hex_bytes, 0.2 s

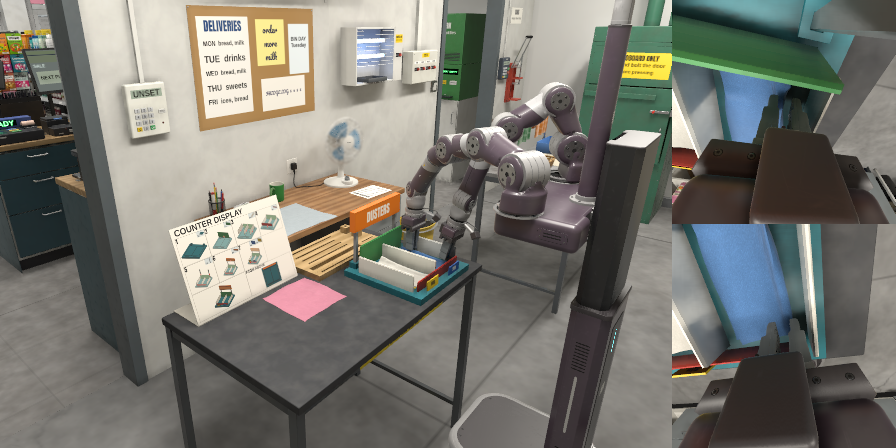R 391 770 1604, -20 97 11, 65 5 76, 17. L 283 775 1696, -4 100 -3, 65 5 76, 17. Base. Camera 832, 0 37 93, 100 1 0

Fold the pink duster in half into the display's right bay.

8257EE7617EB80F7F7D1F8017F87607D77FA7FED10800800800
